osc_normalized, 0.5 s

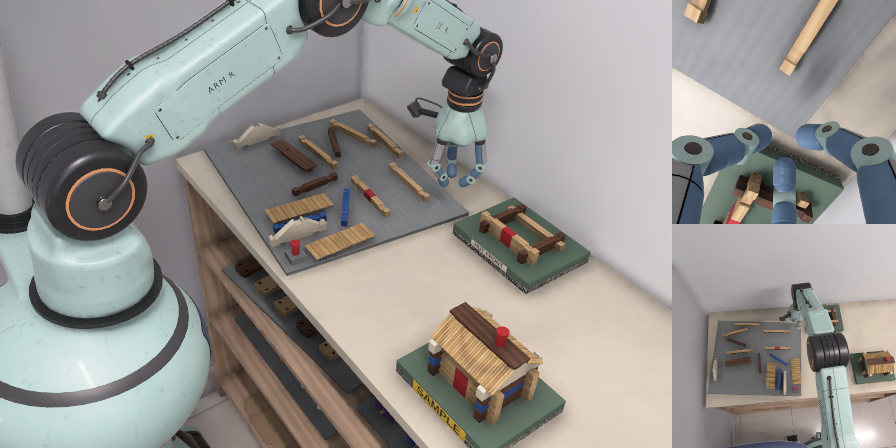R 631 32 84, -2 0 -100, 100 -6 -2, 22, tips 0 -19 147, 16 10 147, -16 10 146. Base. Camera -150 -731 828, 44 65 -63, 83 -56 0

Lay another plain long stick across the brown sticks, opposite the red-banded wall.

[-0.042, 0.595, -0.150, -0.002, -0.075, -0.040, 0.68, 0.000, 0.000, 0.000, 0.000, 0.000, 0.000, 0.000, 0.000, 0.000, 0.000, 0.000, 0.000]
